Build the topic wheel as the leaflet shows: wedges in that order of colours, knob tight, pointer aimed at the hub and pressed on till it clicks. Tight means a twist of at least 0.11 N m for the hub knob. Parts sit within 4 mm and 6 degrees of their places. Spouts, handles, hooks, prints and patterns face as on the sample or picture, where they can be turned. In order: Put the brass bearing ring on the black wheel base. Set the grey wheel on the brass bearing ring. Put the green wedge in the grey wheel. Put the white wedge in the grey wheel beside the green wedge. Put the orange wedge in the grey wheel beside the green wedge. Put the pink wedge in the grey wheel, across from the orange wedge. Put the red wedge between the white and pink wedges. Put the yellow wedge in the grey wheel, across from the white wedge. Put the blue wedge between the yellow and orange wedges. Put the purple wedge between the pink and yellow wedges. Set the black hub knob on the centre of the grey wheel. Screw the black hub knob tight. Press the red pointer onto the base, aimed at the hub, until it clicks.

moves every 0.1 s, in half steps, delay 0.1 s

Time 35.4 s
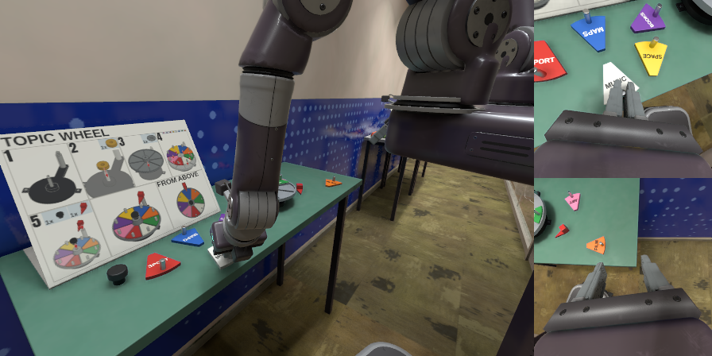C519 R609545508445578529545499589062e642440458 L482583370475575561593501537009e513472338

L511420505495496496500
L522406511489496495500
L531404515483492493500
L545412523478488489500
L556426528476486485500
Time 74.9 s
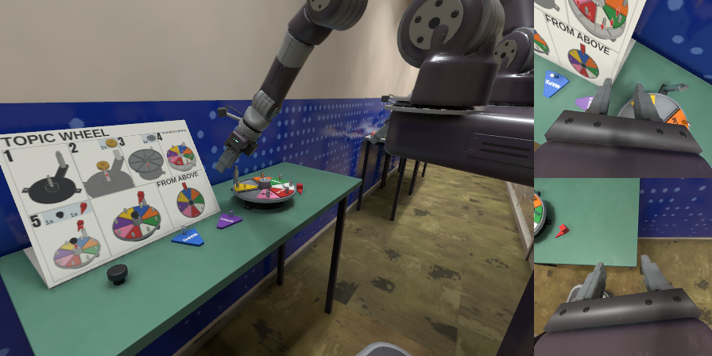C519 R609546508444578529545499589062e642439460 L468556434446581522536499593040e531459386

L472512433500538500500
L472516433500538500500
L472520433502538501500
Re501500498 L471522434502538504500e461514455
L470522436505536506500e452514458
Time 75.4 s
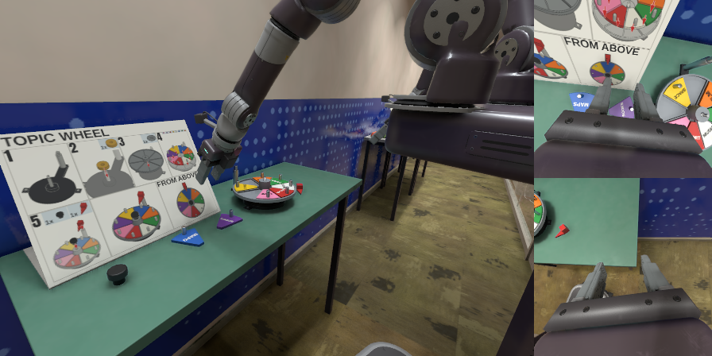C519 R609546508444578529545499589062e642440460 L459559414459581541570500571040e523462368

L470526436506536505500e444520454
L473534436506538505500e440528454
Re499500502 L476540438508536506500e444542452
L480548449506528505500
L487552463505520504500
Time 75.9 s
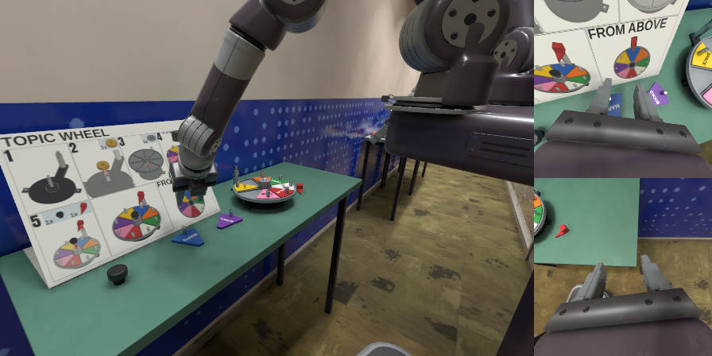C519 R609546508445578529545499589062e642440460 L452567398471577557589500546040e510468358

L492542480503510502500
L497530493
L501516498
hold
hold
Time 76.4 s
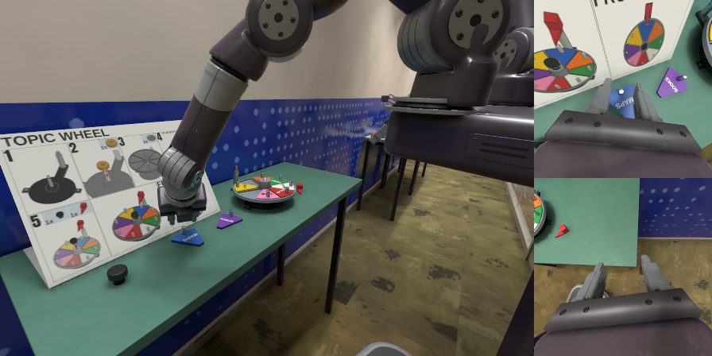C519 R609546508445578529545499589062e642440460 L450577393475575561593501537040e505479353

L500502500
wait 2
L500516503
L498532506
L498536506
L499532504500500500460
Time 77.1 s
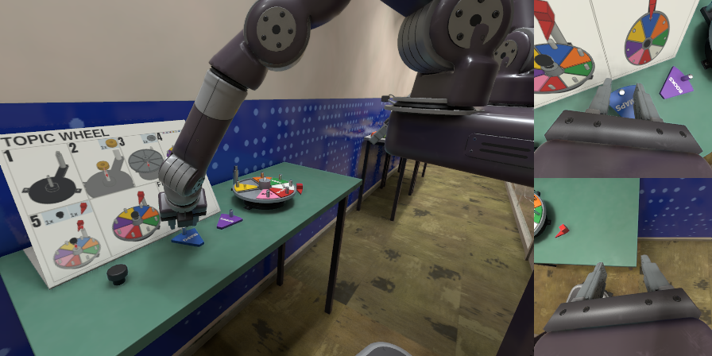C519 R609546508445578529545499589062e642440460 L449581394475575561593501537040e505482354

L500520503
hold
hold
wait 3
L503492507
L509482519
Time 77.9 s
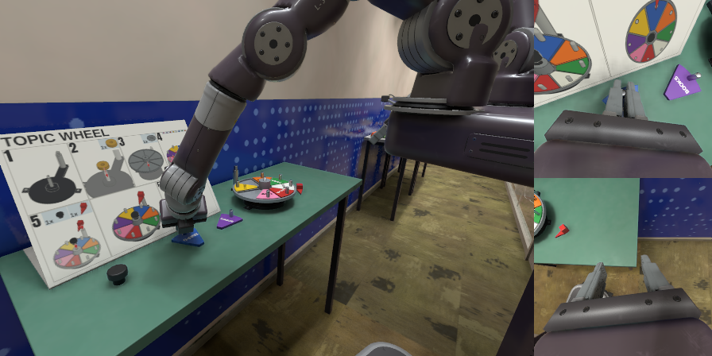C519 R609546508445578529545499589062e642440460 L449584394475575561593501537010e504485355

L521470542500502500500
L530460564
L536456580500502500500
L540458588
L540460591501502498500
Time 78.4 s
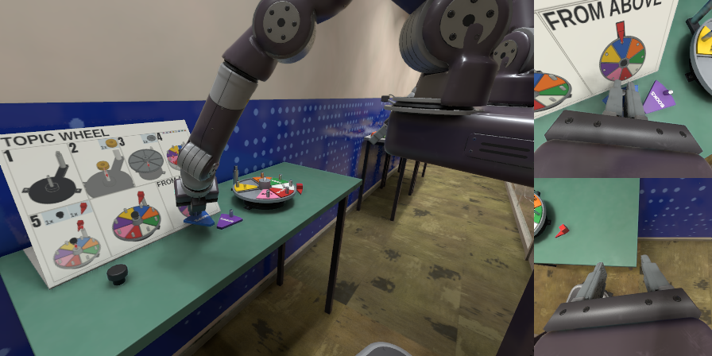C519 R609546508445578529545499589062e642440460 L455576408475575561593501536010e509477363

L540460591
L542460592
L541462589502504501500
L540464591
L541468594
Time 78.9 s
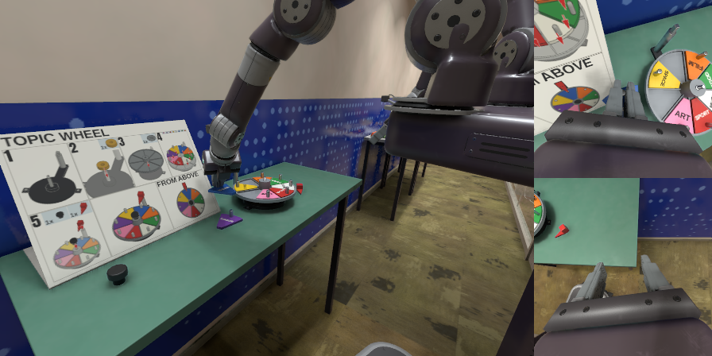C519 R609546508445578529545499589062e642440460 L467564436477575562594501534010e519467378

L542474595501502498500
L543480598
L544498593
L539518585502502501500
L528538560
